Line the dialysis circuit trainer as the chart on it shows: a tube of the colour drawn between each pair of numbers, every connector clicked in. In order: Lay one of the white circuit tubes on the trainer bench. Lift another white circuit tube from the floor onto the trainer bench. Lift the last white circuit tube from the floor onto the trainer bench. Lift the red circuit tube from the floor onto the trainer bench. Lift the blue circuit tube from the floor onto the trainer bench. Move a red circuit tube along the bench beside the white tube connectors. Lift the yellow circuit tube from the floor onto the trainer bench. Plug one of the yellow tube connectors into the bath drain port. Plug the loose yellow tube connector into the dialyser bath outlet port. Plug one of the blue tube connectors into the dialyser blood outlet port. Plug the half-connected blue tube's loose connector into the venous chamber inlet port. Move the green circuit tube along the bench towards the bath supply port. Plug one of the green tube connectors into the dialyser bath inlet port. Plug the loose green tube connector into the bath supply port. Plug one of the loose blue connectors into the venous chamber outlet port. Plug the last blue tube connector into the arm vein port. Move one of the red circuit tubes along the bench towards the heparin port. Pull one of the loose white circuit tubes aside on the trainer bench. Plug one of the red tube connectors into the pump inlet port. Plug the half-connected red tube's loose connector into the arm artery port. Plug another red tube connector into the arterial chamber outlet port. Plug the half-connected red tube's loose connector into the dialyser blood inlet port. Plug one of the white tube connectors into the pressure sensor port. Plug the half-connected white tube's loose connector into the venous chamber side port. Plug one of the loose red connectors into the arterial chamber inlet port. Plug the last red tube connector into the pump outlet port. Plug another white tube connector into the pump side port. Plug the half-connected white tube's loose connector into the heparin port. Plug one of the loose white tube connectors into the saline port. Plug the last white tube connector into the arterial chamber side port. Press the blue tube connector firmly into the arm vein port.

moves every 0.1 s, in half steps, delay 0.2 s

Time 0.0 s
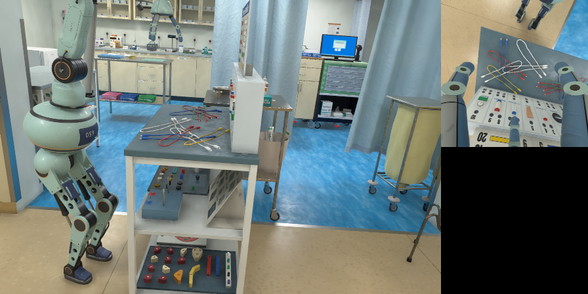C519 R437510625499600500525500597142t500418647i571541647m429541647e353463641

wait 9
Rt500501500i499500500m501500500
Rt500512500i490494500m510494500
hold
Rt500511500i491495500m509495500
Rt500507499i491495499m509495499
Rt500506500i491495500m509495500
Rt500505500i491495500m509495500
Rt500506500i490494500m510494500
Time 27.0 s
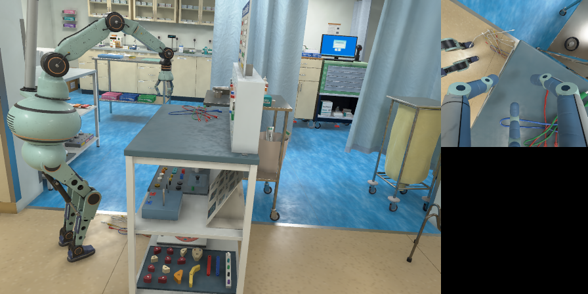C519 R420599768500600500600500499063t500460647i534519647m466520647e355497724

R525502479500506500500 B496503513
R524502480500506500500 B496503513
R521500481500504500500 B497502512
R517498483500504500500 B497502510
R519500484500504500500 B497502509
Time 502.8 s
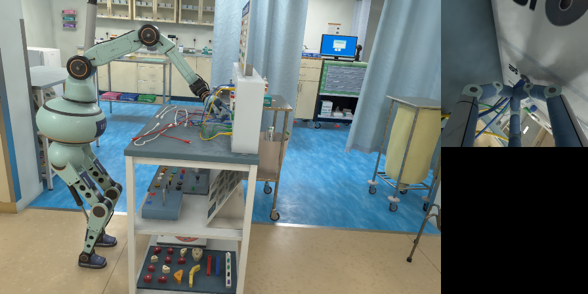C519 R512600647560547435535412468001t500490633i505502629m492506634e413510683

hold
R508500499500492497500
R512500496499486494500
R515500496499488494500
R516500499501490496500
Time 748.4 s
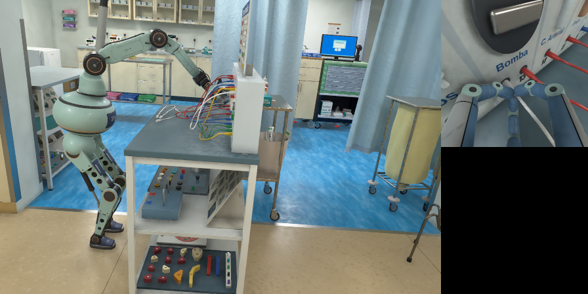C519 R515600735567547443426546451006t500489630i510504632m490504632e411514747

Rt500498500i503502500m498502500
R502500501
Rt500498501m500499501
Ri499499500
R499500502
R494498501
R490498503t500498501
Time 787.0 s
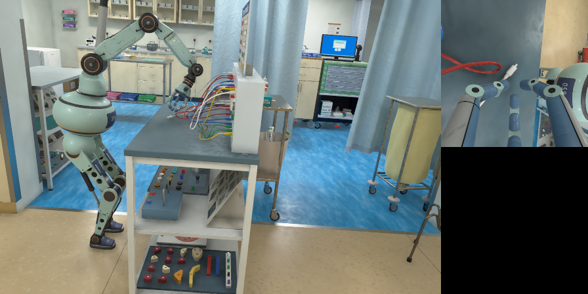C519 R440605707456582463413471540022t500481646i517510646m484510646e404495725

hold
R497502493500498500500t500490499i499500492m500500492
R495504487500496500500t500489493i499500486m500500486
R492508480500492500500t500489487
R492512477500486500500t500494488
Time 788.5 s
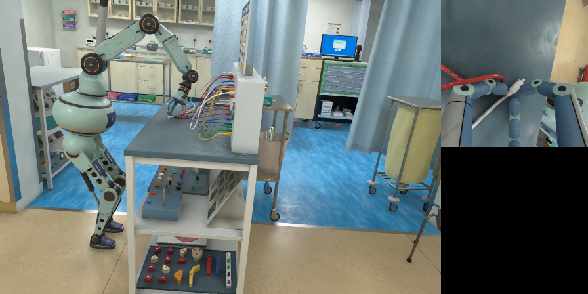C519 R438615700463582456407472525021t500479631i515509632m485509632e405497724

Rt500500503i505503503m495503503
Rt500500504
hold
Rt500504502i497498501m503498501
Rt500505501i496498500m504498500
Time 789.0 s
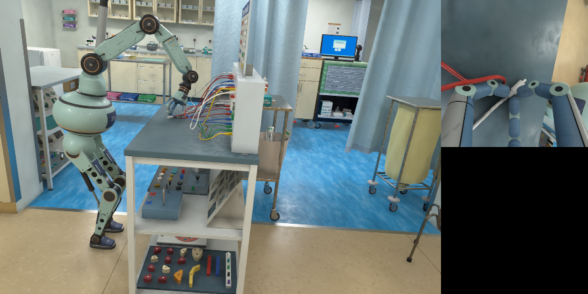C519 R438615700464582456407473525018t500483631i514508632m485508632e405497724

hold
R496508499t500499501i495498500m504498500
Ri496498500m504498500
Ri498499500m504498500
Ri501500500m504497500
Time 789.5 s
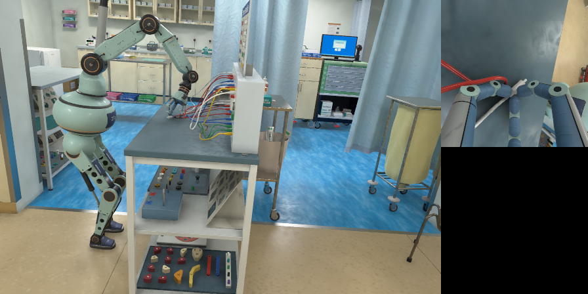C519 R438615700464582456407472525010t500486632i511506633m489506632e405497724

Rt500502500i497499498m502498498
Rt500503499i494498497m504497496
Rt500504499i494497497
Ri494497497m505497496
Rt500505498i494497497m506496495
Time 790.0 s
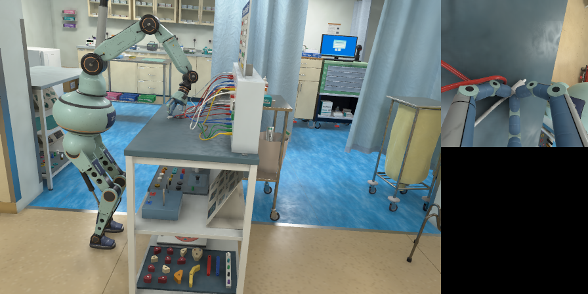C519 R438615700464582456407472524007t500486632i509505631m491505633e405497724

R498508499i494497497
Rt500506497i494497497m507495494
Rt500506497i494496497m508495493
Rt500506497i494497496m508495493
R496504499i493496496m509494493
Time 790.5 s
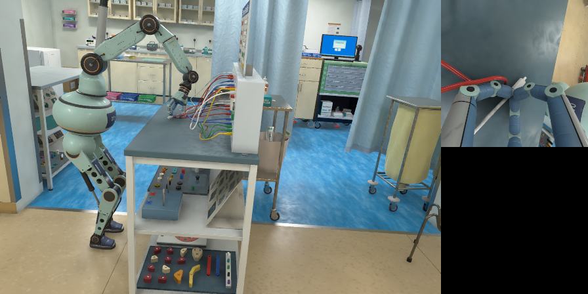C519 R439616700464582456407472525003t500487631i506503629m492505632e405497724

R496498499t500507496m510494492
R498488499t500508496i492496495m511493491
R500478500
R504468501t500507496i494498496m510493492
R510462500t500506496i494498497m509493493
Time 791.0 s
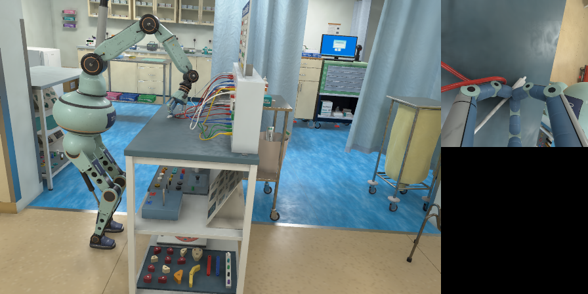C519 R438613700463582456407471525002t500488632i505501629m492506633e404496723

R513464499
R513470499
R510480500
R506490499
hold
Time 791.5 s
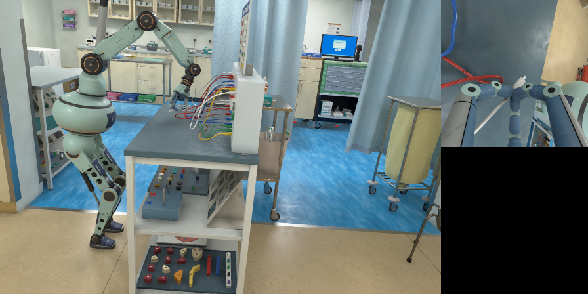C519 R441605700463582456407471525002t500488632i504501629m492506633e402493723

hold
R502488501
R504474501498500499500
R510462500497506493500
R516456499496514488500
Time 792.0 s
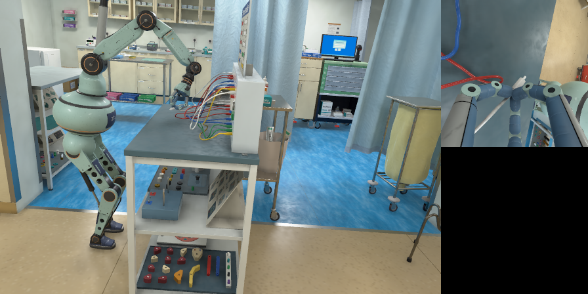C519 R442601700463582456407472525002t500488632i504501629m492506633e401491723

R520456497494524481500
R521462498491534474500
R523466499490540469500
R523466499492542467500t500507496m510493492
R521470498492542467500t500508495i492497495m511492490
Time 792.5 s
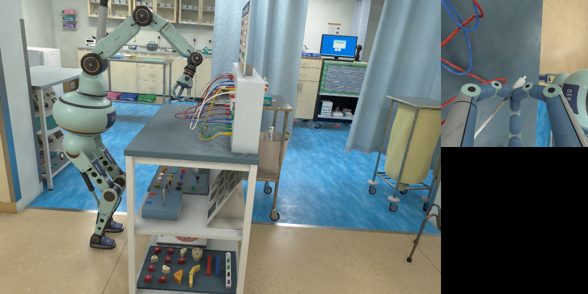C519 R447592699468585459411489545002t500488632i504501629m492506633e397487722

R521472498493542468500m512492490
R521474498495544469500t500509494i491496494m512491489
R521476498498544469500
R520478497498544469500m512491489
R520478497498544469500m513491489
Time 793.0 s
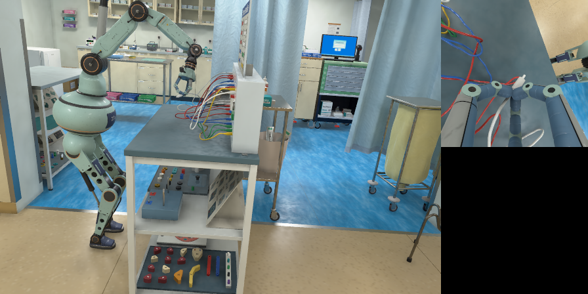C519 R454584699481591464441518578001t500488632i504501629m493506633e391481720

R518478498499544470500
R518480498502546472500
R520480499502546472500
R518482498504546473500
R518482498504546473500
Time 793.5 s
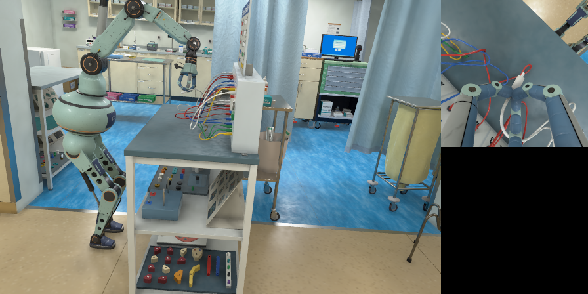C519 R459578699492595470485529595001t500489632i504501629m494507634e387478719

R520482497506546475500
R521482498507546473500t500510494i490496493m512489488
R518482498509548474500
R518482498510548475500
R518484498510548475500
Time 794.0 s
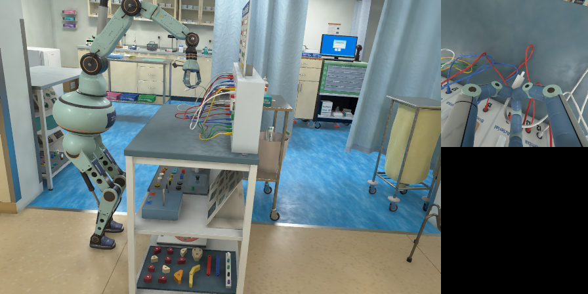C519 R465573699504597476533521592000t500489632i504501630m494507634e383475717

R518484498512546476500
R518484498513546478500
R520484497515546479500
R521484498515548479500
R521486498517546480500
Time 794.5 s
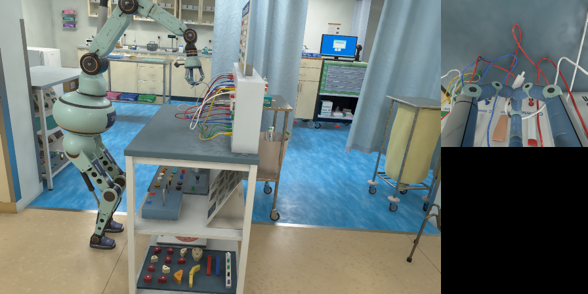C519 R470569698516597483572500569000t500489632i504501630m494507634e381474716

R518486498518546481500
R518486498518546481500
R521486498520546482500
R521486498522546483500
R521486498522544483500
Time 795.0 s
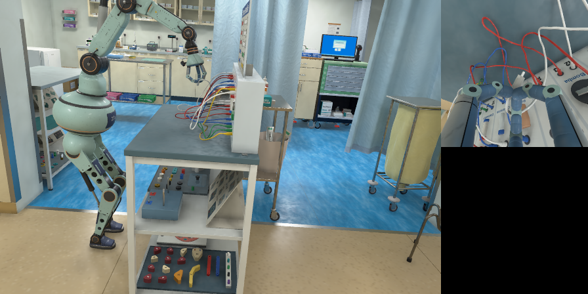C519 R476565698527596490593477529000t500489632i504501630m494507634e379473715

R523486499522544483500
R523486499524546483500
R524486497526546484500
R524486497528544485500
R524486497529544486500
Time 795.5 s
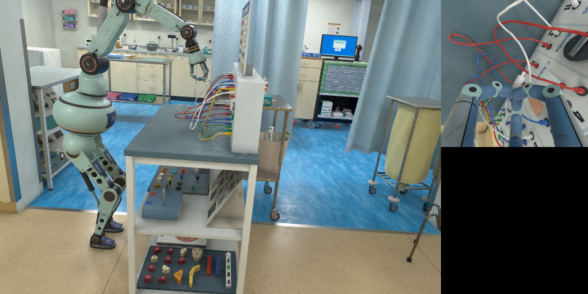C519 R482562698536593496592463487000t500489632i504501630m494507634e379472714

R526486499528542488500
R528488498530542489500
R530488496531542488500
R530488496533542489500
R530488499533542492500
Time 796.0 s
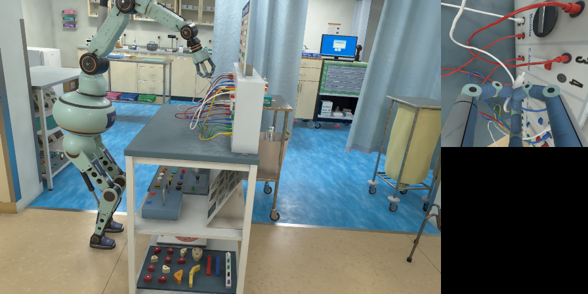C519 R490558698548588504570465438000t500489632i504501630m494507634e380473712

R534488500533540492500
R538490498533538492500
R538492498532534493500
R538492498529530494500
R540494499521522495500
